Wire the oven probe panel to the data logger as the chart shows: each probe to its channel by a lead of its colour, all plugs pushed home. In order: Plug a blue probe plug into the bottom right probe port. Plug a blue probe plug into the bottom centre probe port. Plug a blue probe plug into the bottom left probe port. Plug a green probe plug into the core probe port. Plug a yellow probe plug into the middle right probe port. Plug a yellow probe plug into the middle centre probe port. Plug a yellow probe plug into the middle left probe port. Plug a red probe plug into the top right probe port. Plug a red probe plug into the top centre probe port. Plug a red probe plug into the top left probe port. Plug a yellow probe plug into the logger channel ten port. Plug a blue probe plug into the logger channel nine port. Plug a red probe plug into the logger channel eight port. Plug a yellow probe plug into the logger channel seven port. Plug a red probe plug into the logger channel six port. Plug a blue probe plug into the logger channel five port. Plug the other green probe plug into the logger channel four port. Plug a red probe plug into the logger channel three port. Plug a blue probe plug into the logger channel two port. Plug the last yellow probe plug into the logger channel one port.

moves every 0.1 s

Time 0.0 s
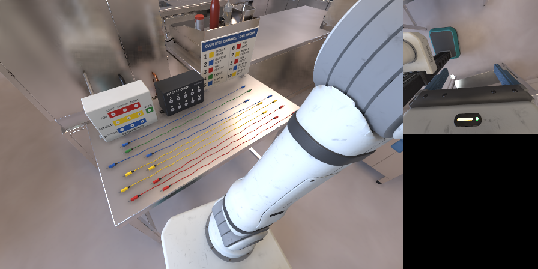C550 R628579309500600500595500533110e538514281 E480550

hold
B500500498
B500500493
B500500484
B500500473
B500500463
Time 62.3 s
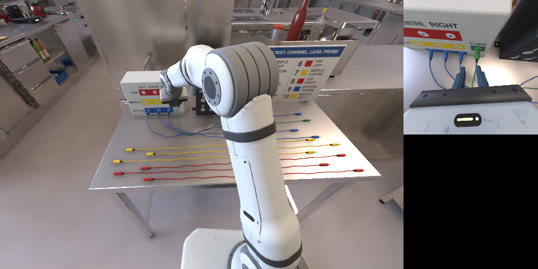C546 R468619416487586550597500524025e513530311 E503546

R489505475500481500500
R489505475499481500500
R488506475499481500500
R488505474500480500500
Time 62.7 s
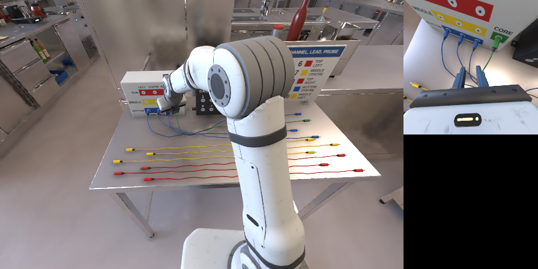C546 R463622405474586544586500551025e515527306 E503546

R489506474500480500500
R490505474500481500500
R489505474500481500500
R489505474500480500500
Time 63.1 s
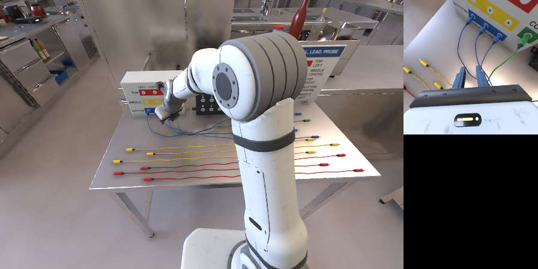C546 R458624394463586535568500573025e516525302 E503546

R489506474500480500500
R490505474500480500500
R490506473499480500500
R490505473499481500500
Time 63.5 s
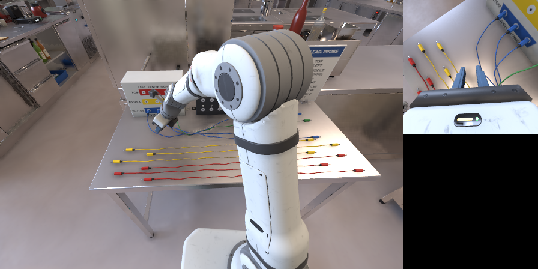C546 R453626383454586522544500590025e517524301 E503546

R490506473500481500500
R490505474500480500500
R491505475500480500500
R492506477500481500500
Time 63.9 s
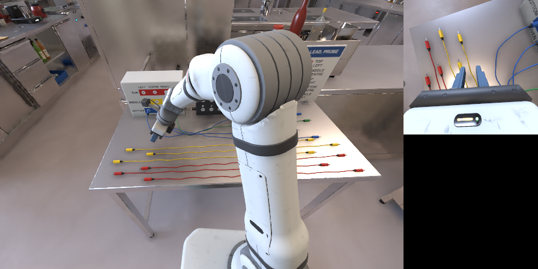C546 R449629371450586508516500599025e516524300 E503546

R492508479500483500500
R492510483500486500500
R492515488499489500500
R492518493500491500500
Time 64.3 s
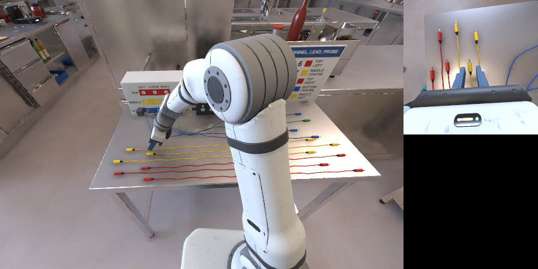C546 R445634365449586498497500600025e514526302 E503546

R495512497500495500500
R499504499
hold
R500500500
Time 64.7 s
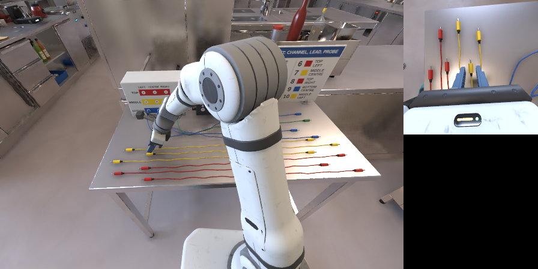C546 R445636365449586497494500600025e512527304 E503546

hold
hold
hold
R498506499
R495513499500501500500
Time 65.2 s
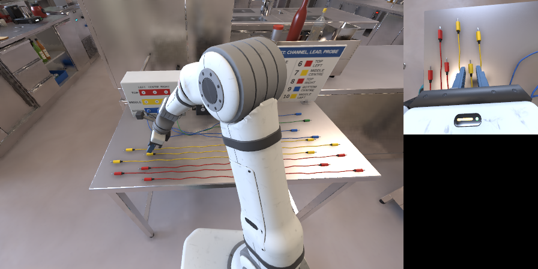C546 R444637365449586497494500600025e511527304 E503546

R495517499
R496516500500501500500
R498514500
R499513500
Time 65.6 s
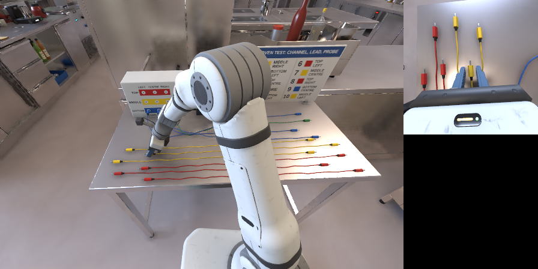C546 R442644364449586497495500600025e509530308 E503546

R500508500
R501504500
hold
R500503500
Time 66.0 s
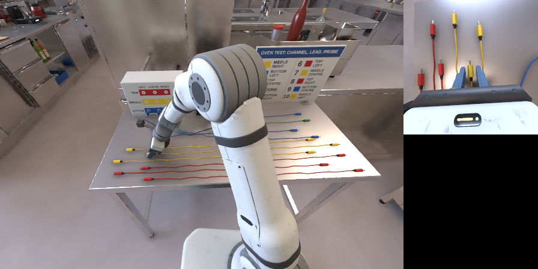C546 R442646364449586498495500600025e508531309 E503546

R500503500500501499476
hold
hold
hold
